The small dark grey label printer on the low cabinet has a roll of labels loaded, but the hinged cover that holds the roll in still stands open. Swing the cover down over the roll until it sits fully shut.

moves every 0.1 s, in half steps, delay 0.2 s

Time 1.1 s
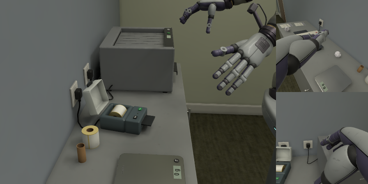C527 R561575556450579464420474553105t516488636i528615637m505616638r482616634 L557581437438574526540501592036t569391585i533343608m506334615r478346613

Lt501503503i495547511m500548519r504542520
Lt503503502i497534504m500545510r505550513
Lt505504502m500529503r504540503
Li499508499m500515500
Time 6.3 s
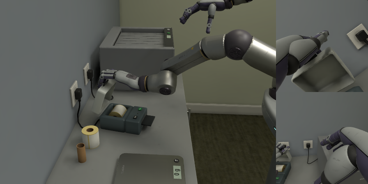C527 R561575556450579464420474553105t516488636i528615637m505616638r482616634 L472632510434572521569569478000t571395588i527402626m505397633r484404627

L565534479499500494500
L558544482496500496500
L544546486498500496500
L531544491498500496500
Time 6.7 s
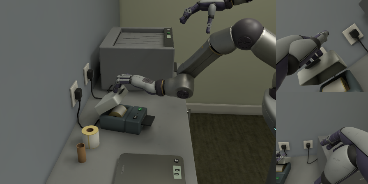C527 R561575556450579464420474553105t516488636i528615637m506616638r482616634 L488637506436574521571567478000t571395588i527402626m505397633r484404627

L519536492
L511528495
L504522498498500498500
L502518500
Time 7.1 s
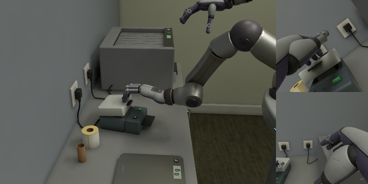C527 R561575556450579464420474553105t516488636i528615637m506616638r482616634 L495645503438576520572565477000t571395588i527402626m506397633r484404627

L502510500
hold
L500504500500500498500
hold
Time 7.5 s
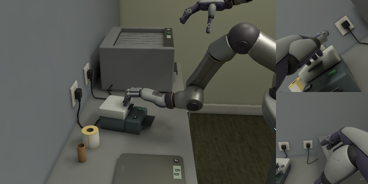C527 R561575556450579464420474553105t516488636i528615637m505616638r482616634 L496649503438576519573565477000t571395588i527402626m506396633r484404627

Lm500502500
L502500500
L504482498500500500500
L506458497
L515432495502500502500
L527418493502500504500
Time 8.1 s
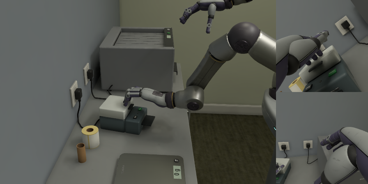C527 R561575556450579464420474553105t516488636i528615637m506616638r482616634 L497648503438576519573564477000t571395588i527402626m506397633r484404627

L541418488502500504500m500499500
L552424485502500504500
L560430482502500504500
L562440480502500504500
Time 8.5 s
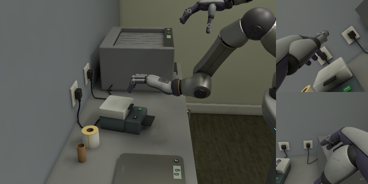C527 R561575556450579464420474553105t516488636i528615637m505616638r482616634 L502632501436575520571567477000t571395588i527402626m505398633r484404627

L554456483
L541470488
L521484494500500500500
L506494499
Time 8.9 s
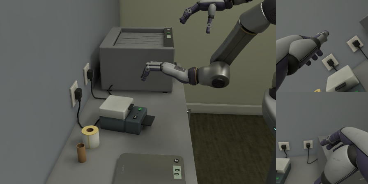C527 R561575556450579464420474553105t516488636i528615637m505616638r482616634 L515618497434572521569569478000t571395588i527402626m505397633r484404627

hold
hold
hold
hold
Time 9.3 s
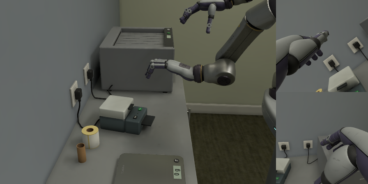C527 R561575556450579464420474553105t516488636i528615637m505616638r482616634 L518616496434572521569569478000t571395588i527402626m506397633r484404627

hold
hold
hold
hold
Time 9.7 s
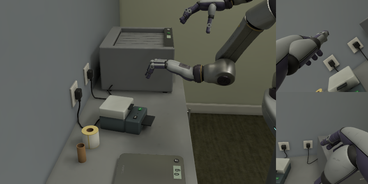C527 R561575556450579464420474553105t516488636i528615637m505616638r482616634 L518616496434572521569569478000t571395588i527402626m505397633r484404627

hold
hold
hold
hold
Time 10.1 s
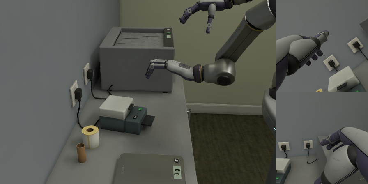C527 R561575556450579464420474553105t516488636i528615637m505616638r482616634 L518616496434572521569569478000t571395588i527402626m505397633r484404627

done
